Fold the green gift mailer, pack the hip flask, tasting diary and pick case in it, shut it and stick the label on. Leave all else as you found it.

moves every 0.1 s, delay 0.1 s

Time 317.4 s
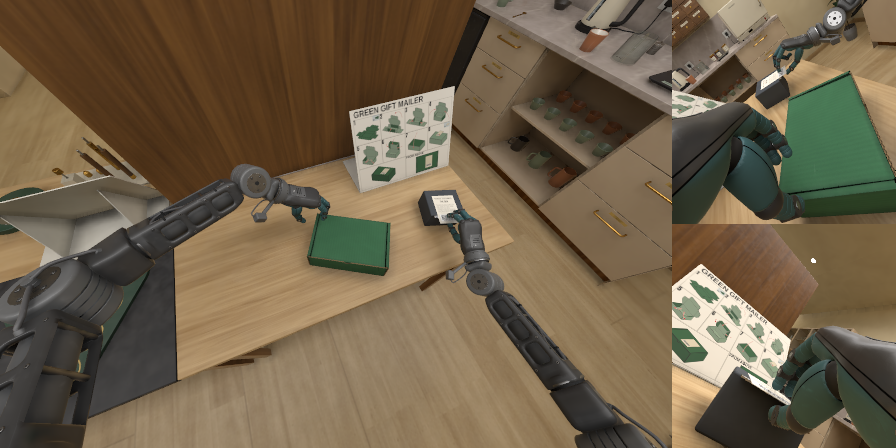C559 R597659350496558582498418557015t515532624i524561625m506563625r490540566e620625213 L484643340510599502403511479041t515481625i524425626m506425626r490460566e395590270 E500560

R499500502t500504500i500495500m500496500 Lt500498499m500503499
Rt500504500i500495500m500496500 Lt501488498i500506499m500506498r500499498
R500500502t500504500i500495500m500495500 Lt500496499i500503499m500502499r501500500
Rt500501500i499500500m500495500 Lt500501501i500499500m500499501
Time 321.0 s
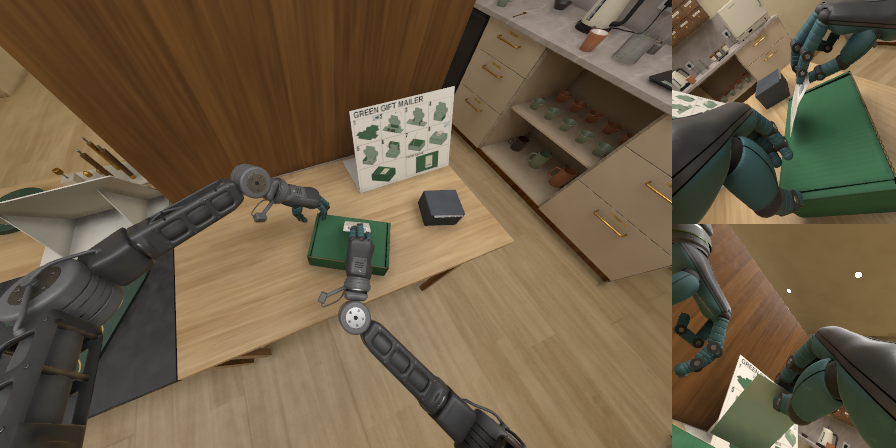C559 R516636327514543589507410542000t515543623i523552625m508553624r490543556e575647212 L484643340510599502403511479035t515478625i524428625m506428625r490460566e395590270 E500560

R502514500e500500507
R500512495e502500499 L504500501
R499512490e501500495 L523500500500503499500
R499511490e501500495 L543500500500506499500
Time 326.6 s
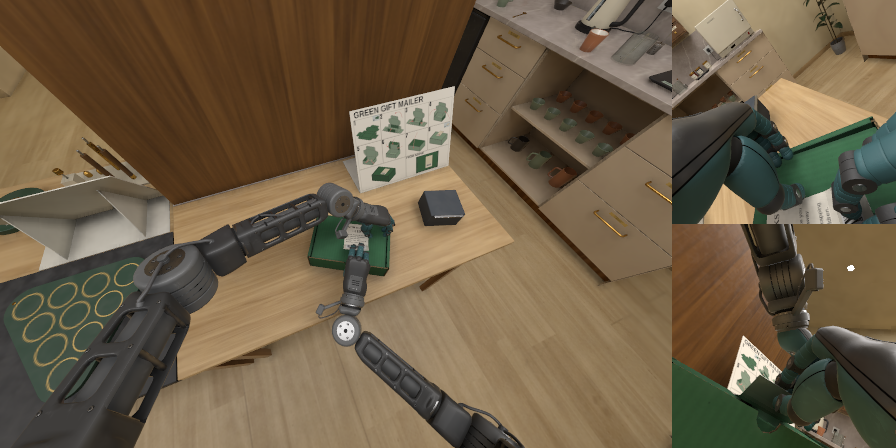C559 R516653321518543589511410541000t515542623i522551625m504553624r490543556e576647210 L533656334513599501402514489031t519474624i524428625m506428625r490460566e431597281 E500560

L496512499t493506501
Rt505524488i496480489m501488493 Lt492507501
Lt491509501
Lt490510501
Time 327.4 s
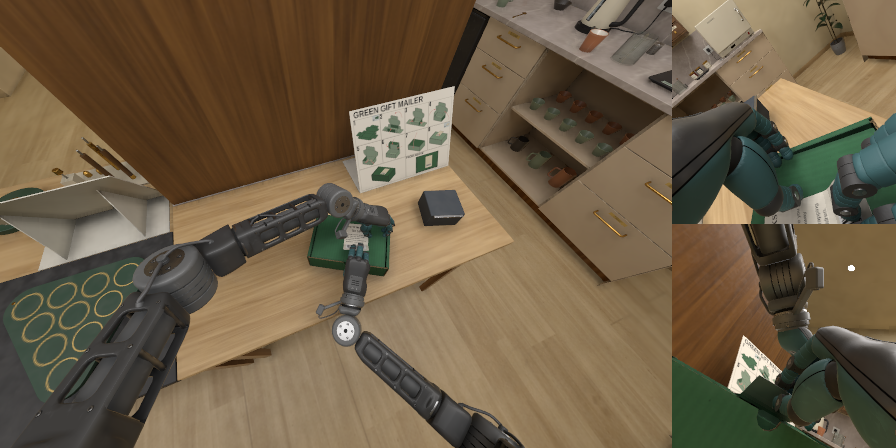C559 R516654321518543589511410541000t515542623i522551625m505553624r490543556e576647210 L533656333514599501402514489030t516474623i524428625m506428625r490460566e430598280 E500560

L489505501t491514501
L487506500t495514501
L484506498
L481507498t500515502
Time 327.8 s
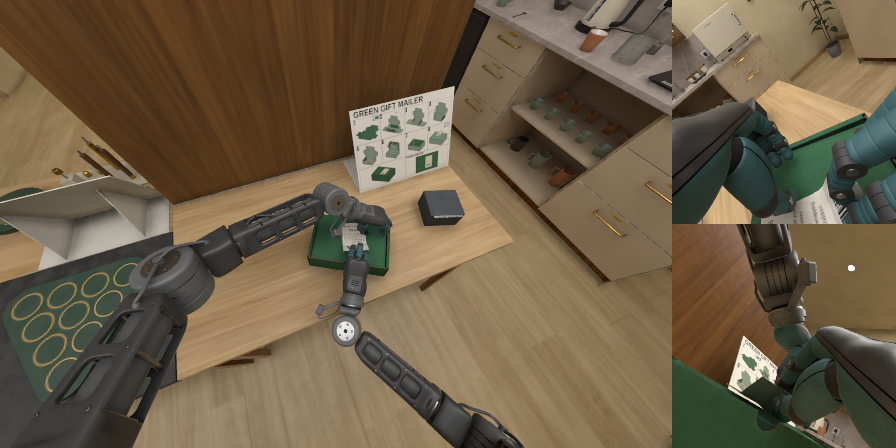C559 R516653321517543589511410541000t515542623i522550624m505553625r490543556e576647210 L529656333514599501401514491032t508475623i524428625m506428625r490460566e427598280 E500560

L481507498t503515502
L483509498t504516502
Rt504526487i496483490 L489512497t506515502
L494513497t506516502
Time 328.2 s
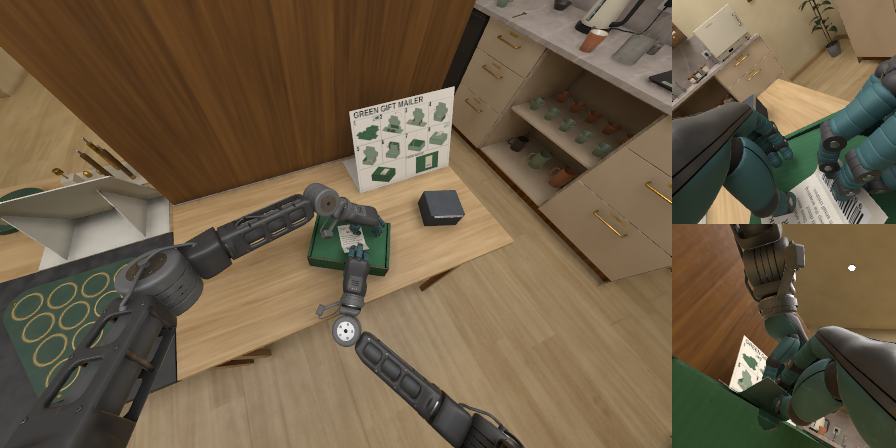C559 R516654321517543589511410542000t515541623i522549624m505553625r490543556e576647210 L524655333514599501401514491033t509476624i524428625m506428625r490460566e423598279 E500560

Lt507516502
Lt508517502
Lt508517501
Lt509518501
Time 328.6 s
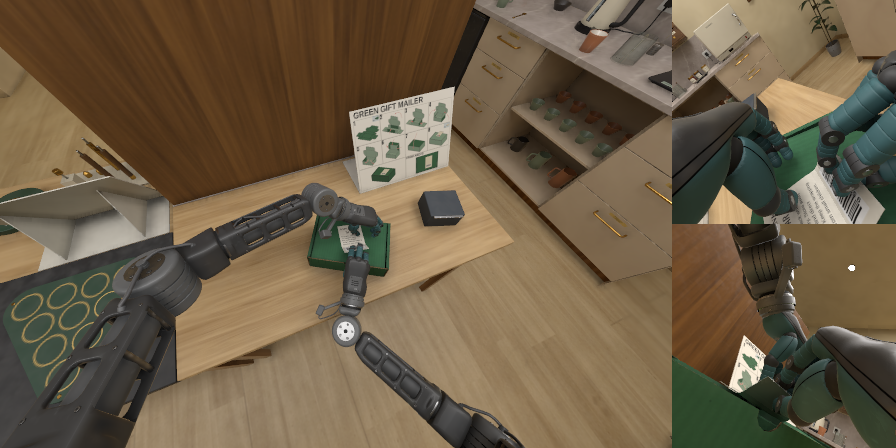C559 R516654321517543589511410542000t515541623i523549624m505553625r490543556e576647210 L524655333514599502401514492033t511476624i524428625m506428625r490460566e423598279 E500560

L497510496499500500500t509518501
L500504499t510518502
L501498500t509517501
L501494500e500495502
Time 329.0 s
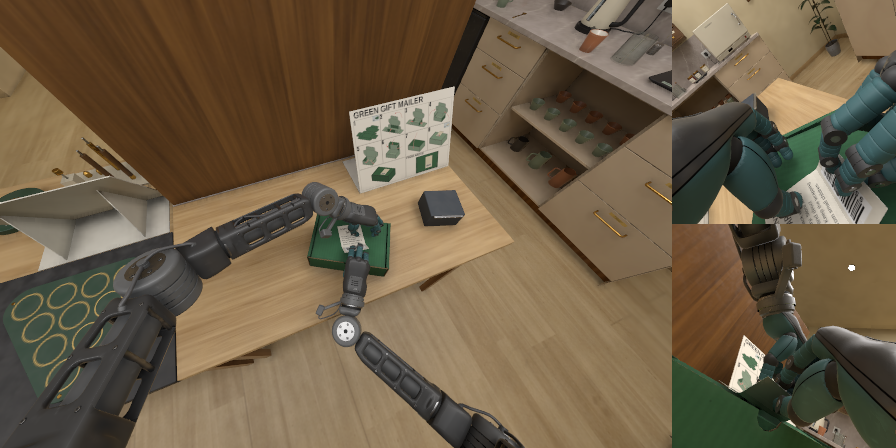C559 R516654321517543589511410542000t515541623i523549624m505553625r490543556e576647210 L524655334513599501401514492042t518485625i524428625m506428625r490460566e424598279 E500560

L500489500t502505500e497493502
L500484501t496491500e496492502
L500486500t494486500e497493502
Lt495487499
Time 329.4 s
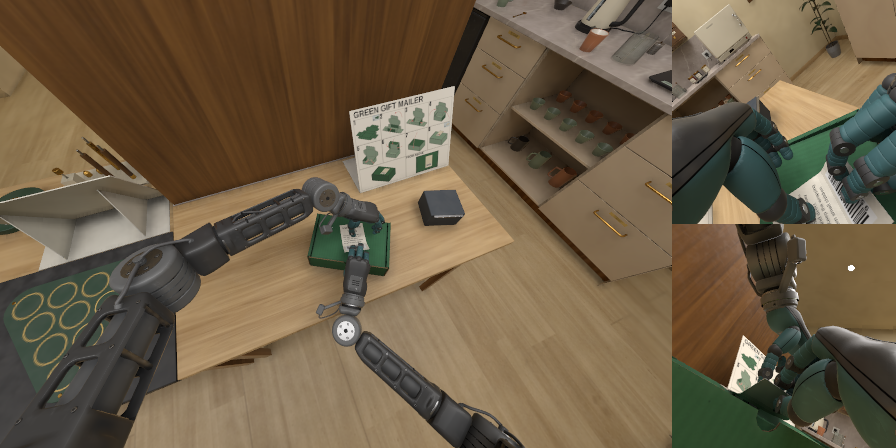C559 R516653321518543589511410541000t514541623i523549624m505553624r490543556e576647210 L524650334514599501401514491046t519489625i524428625m506428625r490460566e423595280 E500560

L500499499t497492499
hold
hold
R500497500 L497497504
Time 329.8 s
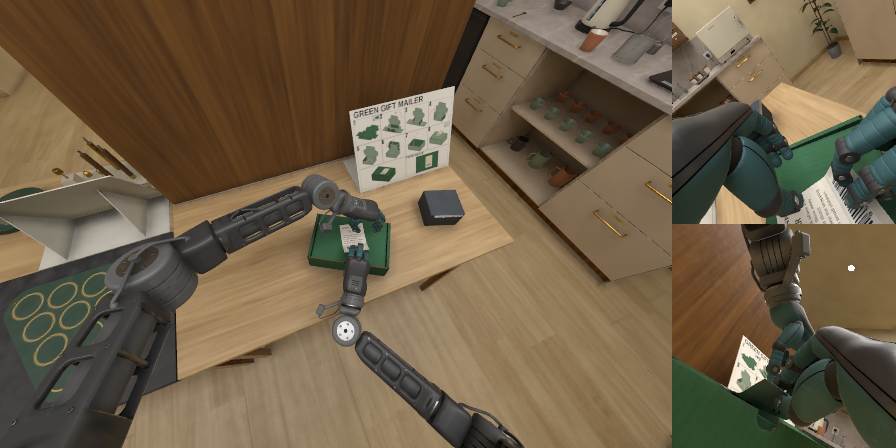C559 R516654321518543589511410541000t514541623i523549624m505553624r490543556e576647210 L524649334514599501401514491036t515479624i524428625m506428625r490460566e423594280 E500560

R500494500 L493494507
R500494501 L491493508
R500494501 L491493508
R500493501 L492493508
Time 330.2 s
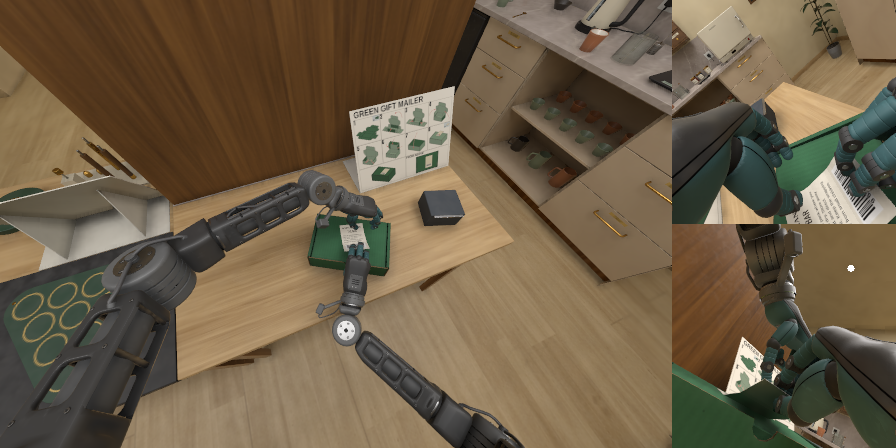C559 R516652321518543589511410541000t514541623i523549624m505553624r490543556e576647210 L522647336514599501401514491035t515478624i524428625m506428625r490460566e422594280 E500560

R500493501 L491494508
R500493501 L491494507
R501493501 L492494507
L496496504
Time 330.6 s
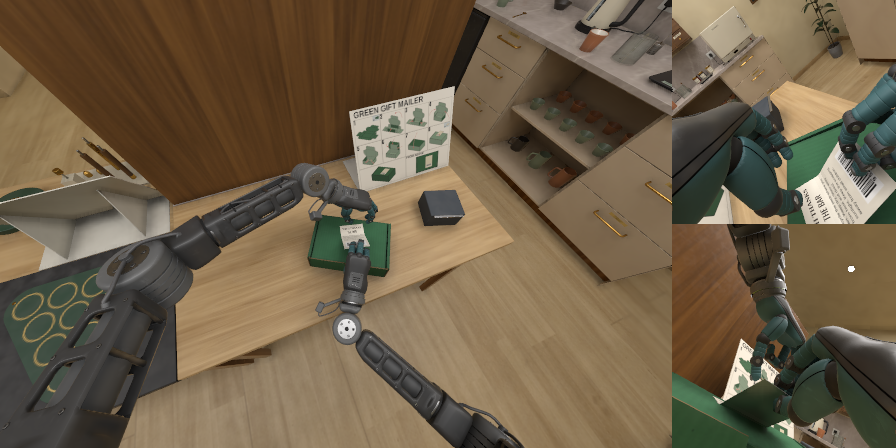C559 R516649322518543589511410542000t514541623i523549624m505553624r490543556e576647210 L518644340514599501401514491035t515478624i524428625m506428625r490460566e421593280 E500560

hold
hold
hold
R500500500 L500500500
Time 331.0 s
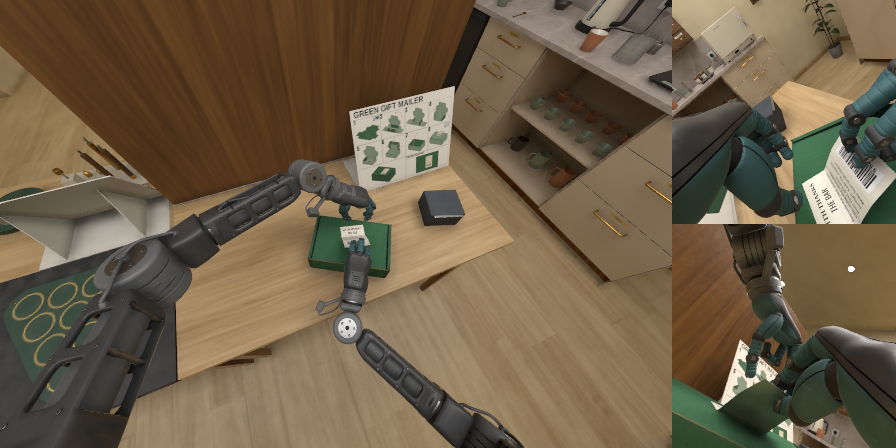C559 R516648322518543589511410542000t514541623i523549624m505553624r490543556e576647210 L517643341514599501401514491035t515478624i524428625m506428625r490460566e421592281 E500560

L509501498500501500500
L524503495500502500500
L534506492500503500500
L536508491500503500500e527501503
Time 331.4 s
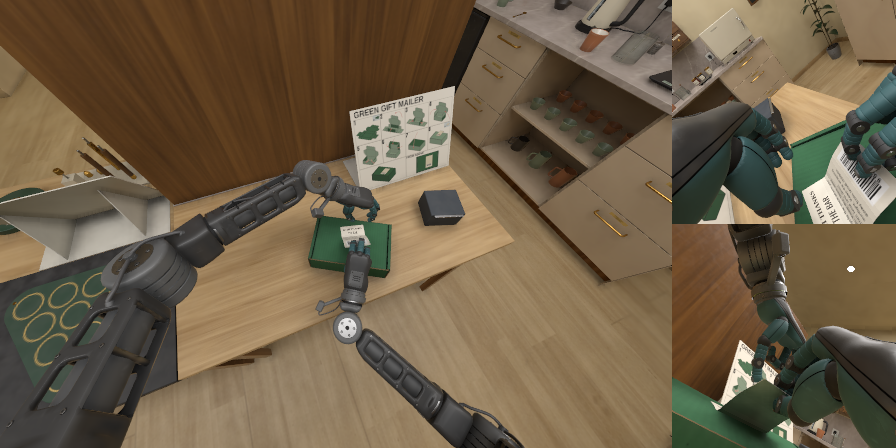C559 R516648322518543589511410541000t514541623i523549624m505553624r490543556e576647210 L522644340514599500401514493035t515478624i524428625m506428625r490460566e424593281 E500560

L531512492500502500500e525502502
L525518492e520506499
L517522493
L508521497
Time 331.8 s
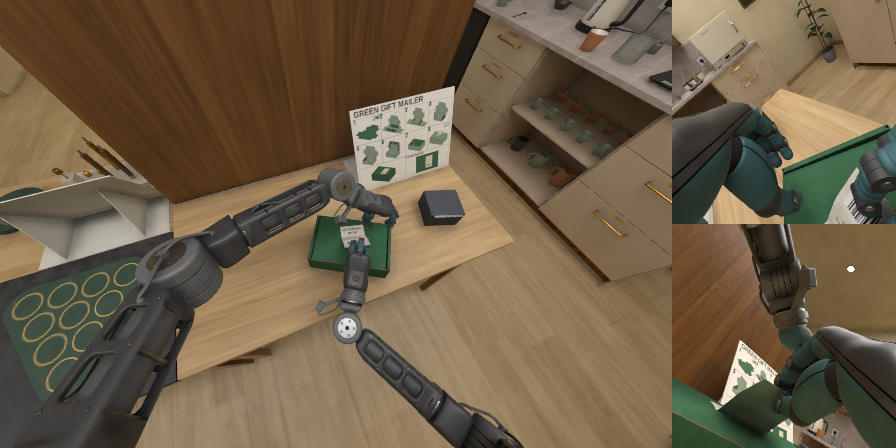C559 R516648322518543589511410541000t514541623i523549624m505553624r490543556e576647210 L536650336514599500401514496035t515478624i524428625m506428625r490460566e437595282 E500560

L502518500
L499513501
L500510500
L500513499
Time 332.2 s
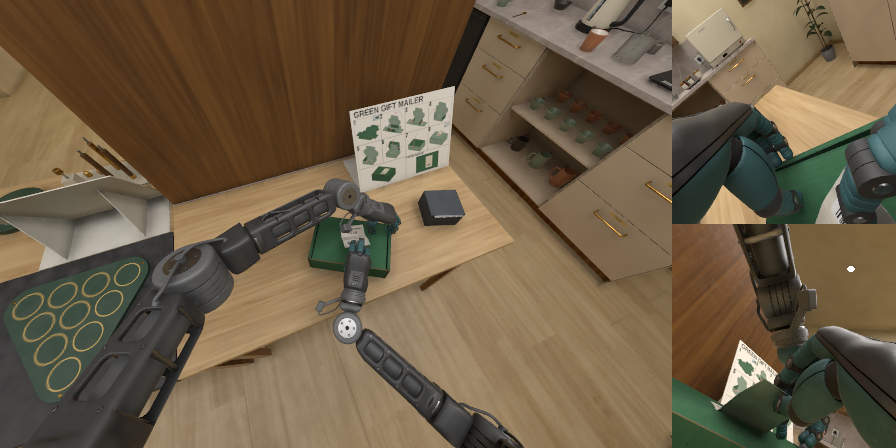C559 R516648322518543589511410541000t514541623i523549624m505553624r490543556e576647210 L537655336514599500401514496035t516478624i524428625m506428625r490460566e439597281 E500560

L500514497
Lt496500500
Lt496500501
L500514497t495500501
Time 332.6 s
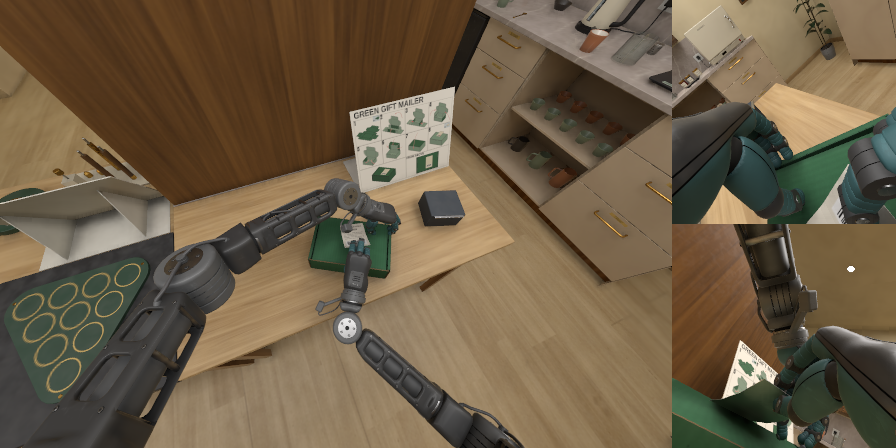C559 R516648322518543589511410541000t514541623i523549624m505553624r490543556e576647210 L537656336513599500401513496035t518478624i524428625m506428625r490460566e439597281 E500560

hold
Lt495500501
Lt494500501
R500499498
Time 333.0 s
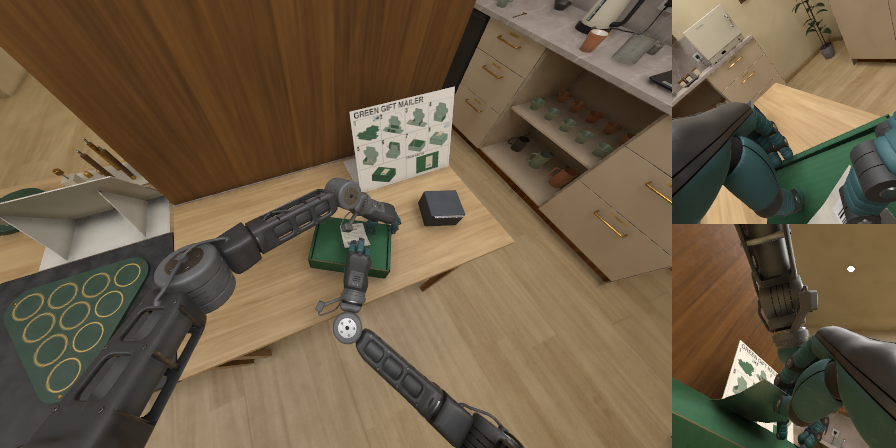C559 R516648322518543589511410541000t514541623i523549624m505553624r490543556e576647210 L537656336513599500401513496035t517478624i524428625m506428625r490460566e440597281 E500560

R500497497
R500495496 Lt493500500
R501495496
R501495496
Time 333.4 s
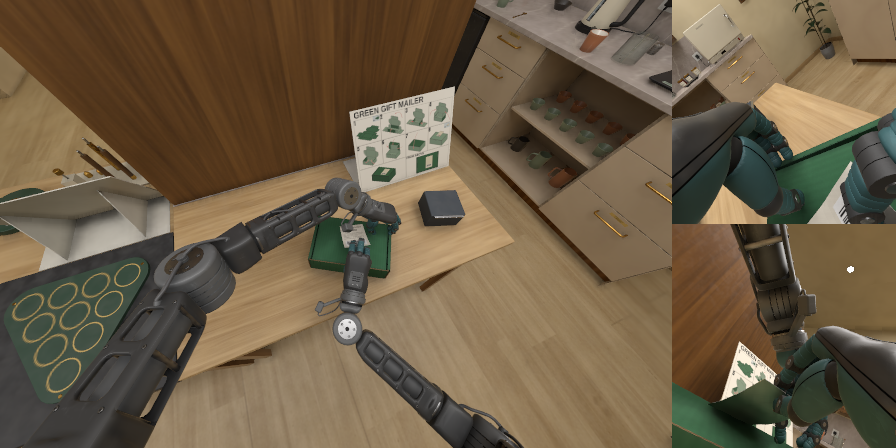C559 R516646321518543589511410541000t514541623i523549624m505553624r490543556e576648209 L537655336513599500401513496035t516478624i524428625m506428625r490460566e440597281 E500560

R500495496 Lt493500500
R500495497
R500495497 Lt492499500
R500496497
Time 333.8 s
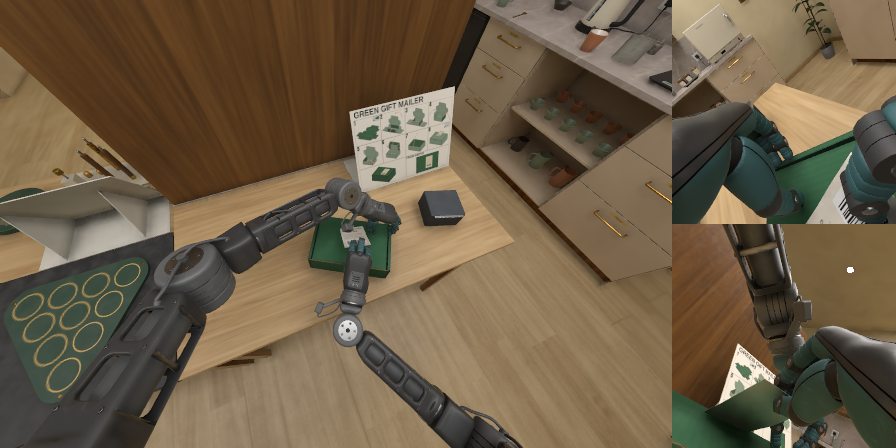C559 R516644321518543589511410541000t514541623i523549624m505553624r490543556e576648209 L537655336513599500401512496035t516478624i524428625m506428625r490460566e440597281 E500560

hold
hold
Lt492499500
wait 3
R502500498
Lt491499500
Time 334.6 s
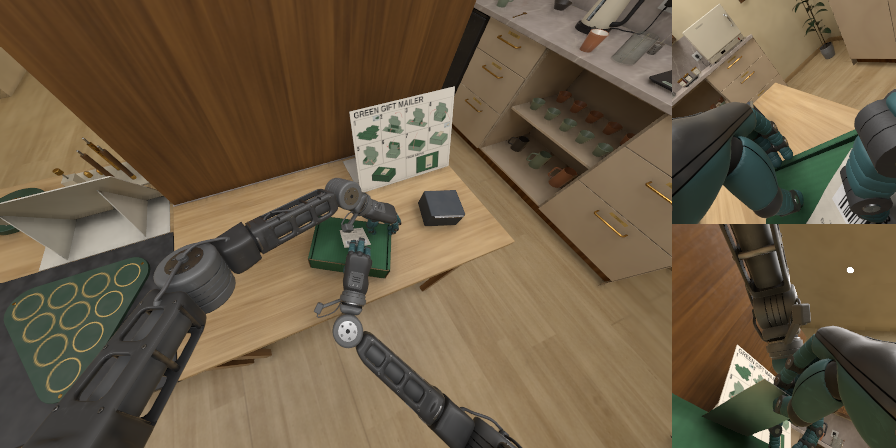C559 R516643320518543589511410541000t514541623i523549624m505553624r490543556e576648208 L537655336512599500401512495035t516478624i524428625m506428625r490460566e440597281 E500560

hold
hold
hold
Rt505527487i495482490 L499510499t498497500i500502500m500501500
L500504500t500489498i500505499m500505499r500500498
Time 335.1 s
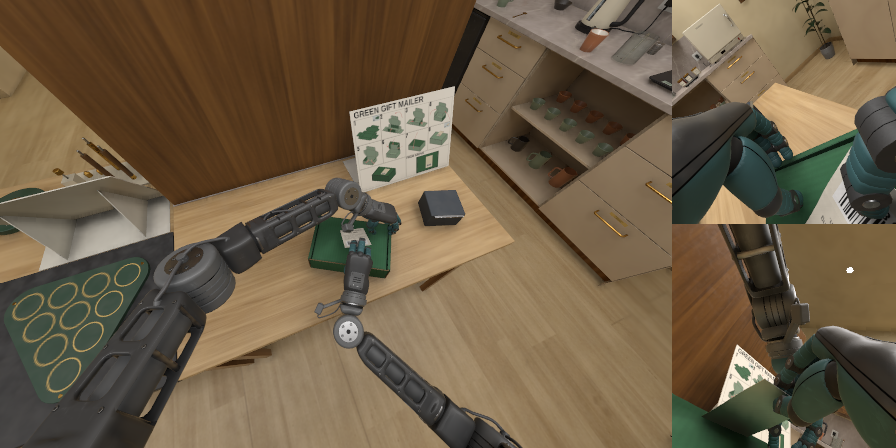C559 R516643320518543589511410541000t514541623i523549624m505553624r490543556e576647208 L537655336512599500401512495035t515478625i524428625m506428625r490460566e439597281 E500560

L500497502t501481495i499509498m500509497r500500497
L499489503t501479494i499510498m500510497r500500497
R500496501 L494479507t500507502i500498501m500498501r500500502
R500491501e502499503 L487477509t499514504
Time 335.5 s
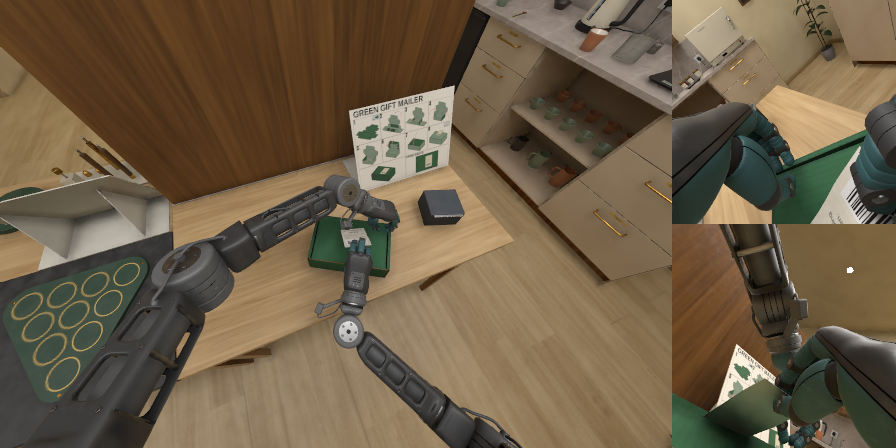C559 R516643320518543589511410542000t514541623i522549624m505552624r490543556e576647208 L537652337514599500401514496007t516460620i523438624m506438623r490460563e439596281 E500560

R500489501 L473483507500499500500m500494502e476491502
R500490501 L460492504e464494499
R499491501 L452497503500498501500
R500491502 L451498502500498502500
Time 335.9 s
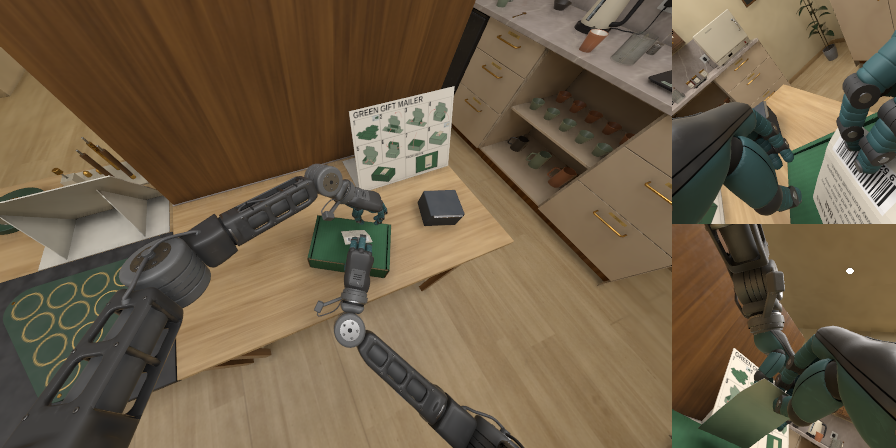C559 R516638320518543589511410542000t514541623i522549624m505552624r490543556e576647209 L523646339514599500401514495029t515475625i523431625m506431625r490460566e429593282 E500560

R501494501 L452498502500498501500
L452497503499498501500e464498489
L451498503499498501500e466495489
L455498502500498501500
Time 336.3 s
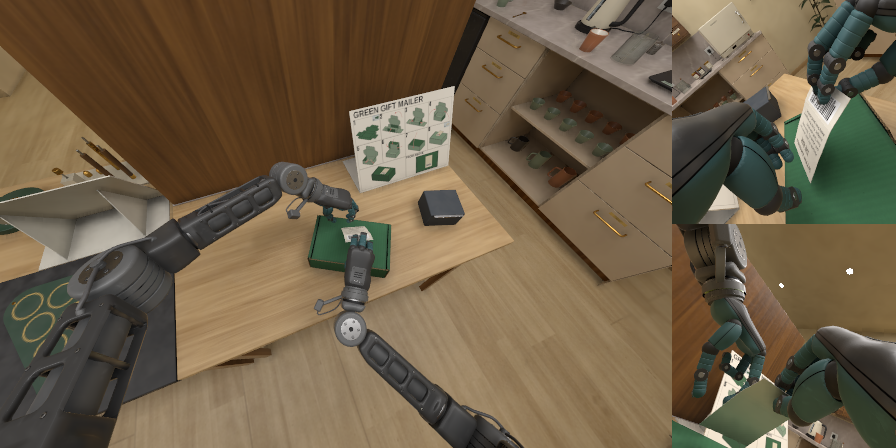C559 R516636321518543589511410542000t514541623i522549624m505552624r490543556e576647209 L500645341512599501401512491029t515475625i523431625m506431625r490460566e408592277 E500560

L472499501500498501500
hold
hold
hold
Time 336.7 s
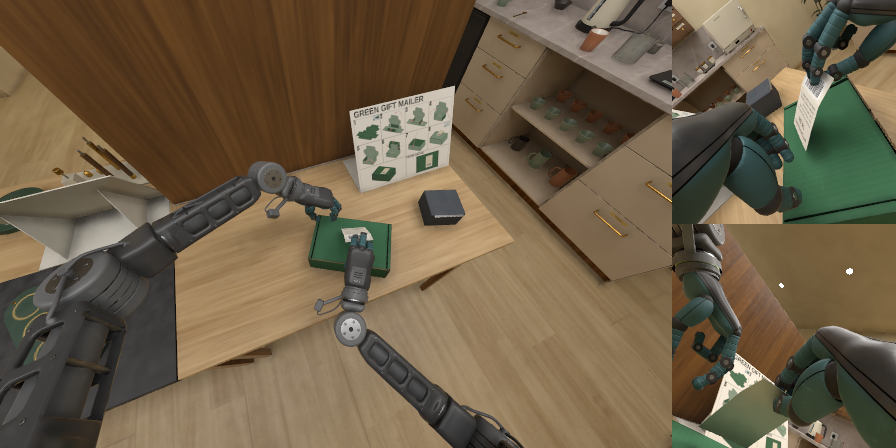C559 R516636321518543589511410542000t514541623i522549624m505552624r490543556e576647209 L492644341511599501401511489029t515475625i523431625m506431625r490460566e403591274 E500560

hold
hold
R499500501
hold
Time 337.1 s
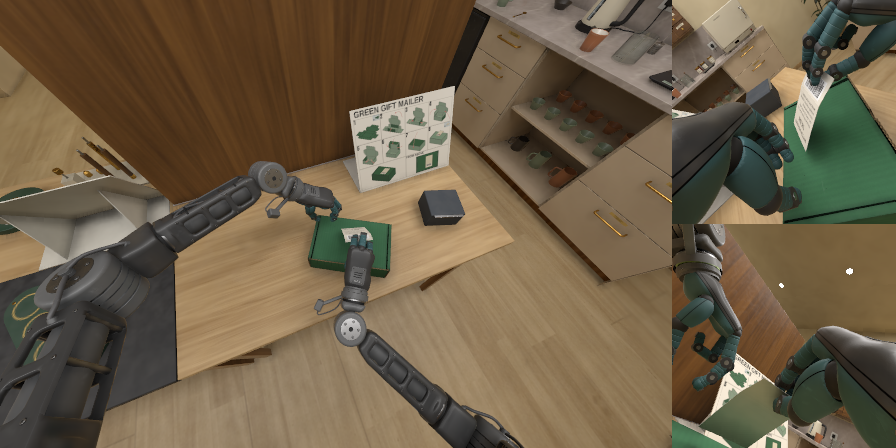C559 R516636321518543589511410542000t514541623i522549624m505552624r490543556e576647209 L492644341511599501401511489029t515475625i523431625m506431625r490460566e404591275 E500560

R499500501
hold
hold
R500500507500507500500
R501500514500515499500
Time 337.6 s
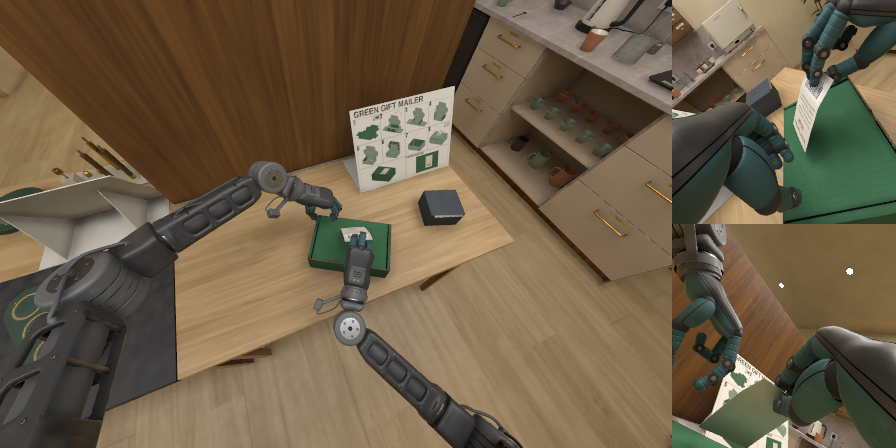C559 R516636321519543588511410541000t514541623i522549624m505552624r490543556e573648211 L493644341511599501401511489029t515475625i523431625m506431625r490460566e403591275 E500560

R499499517500517499500
R499501515500516499500
R500507505500510499500
R500513494 L503500500500501500500
